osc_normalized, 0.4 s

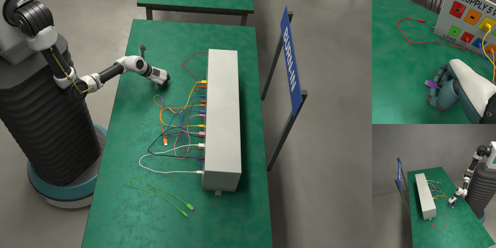R 441 -362 -4, 25 16 -96, 55 -84 0, 5, tips 18 30 106, 19 57 108, 7 44 72, -10 40 64, -21 39 57. Base. Camera -458 -1180 1344, 47 33 -82, 62 -79 3

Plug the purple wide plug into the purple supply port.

[-0.015, -0.044, 0.170, -0.003, 0.003, -0.046, 1.00, 0.003, 0.018, -0.010, 0.005, -0.022, -0.022, 0.000, 0.001, -0.017, 0.001, -0.001, -0.019, 0.004, 0.004, -0.009, 0.000, 0.000, 0.000]
